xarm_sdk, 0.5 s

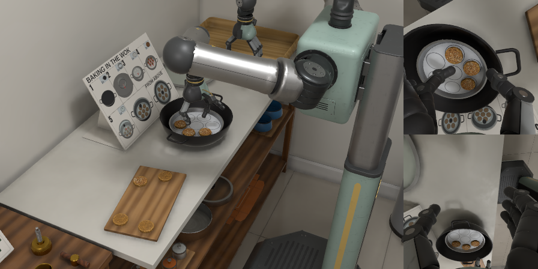R 455 -265 204, 0 0 -100, -100 -1 0, 104, tips 0 -62 145, 23 60 146, 0 60 146, -23 60 146. L 466 119 140, -1 -4 -100, 44 90 -4, 51, tips 0 35 145, 23 -101 130, 0 -33 147, -23 -98 133. Base. Camera -202 1440 1150, 35 -72 -59, -89 -45 1
right.set_servo_cartesian([454.8, -264.8, 203.7, 179.8, 0.1, -89.4])
right.set_gripper_position(701)
right.move_thumb(0.0, -61.6, 144.6)
right.move_index(23.0, 60.1, 146.4)
right.move_middle(0.0, 60.1, 146.4)
right.move_ring(-23.0, 60.1, 146.4)
left.set_servo_cartesian([465.8, 119.0, 140.1, -177.5, 0.4, 154.2])
left.set_gripper_position(341)
left.move_thumb(0.0, 34.9, 144.6)
left.move_index(23.0, -100.6, 130.3)
left.move_middle(0.0, -33.3, 146.7)
left.move_ring(-23.0, -97.8, 133.3)
base.move(0.0, 0.0, 0.0)

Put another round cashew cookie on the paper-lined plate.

right.set_servo_cartesian([455.3, -264.5, 203.6, 179.8, 0.0, -89.4])
right.set_gripper_position(703)
right.move_thumb(0.0, -62.3, 144.9)
right.move_index(23.0, 59.3, 146.8)
right.move_middle(0.0, 59.3, 146.8)
right.move_ring(-23.0, 59.3, 146.8)
left.set_servo_cartesian([487.1, 196.1, 140.1, -178.5, 0.2, 119.0])
left.set_gripper_position(338)
left.move_thumb(0.0, 35.5, 144.6)
left.move_index(23.0, -101.7, 129.1)
left.move_middle(0.0, -32.9, 146.7)
left.move_ring(-23.0, -102.8, 129.3)
base.move(0.1, -0.1, 0.0)
